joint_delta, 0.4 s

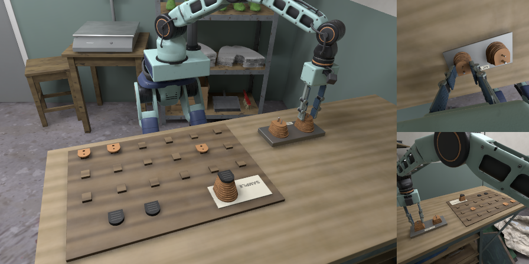R joints -35 56 -6 54 5 71 30, 585 348 900, -1 0 -100, -1 -100 0, 39. Torso joints 314. Base. Camera 1287 -323 1407, -78 29 -56, 33 94 2

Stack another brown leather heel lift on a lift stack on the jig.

R500500500499500501500518
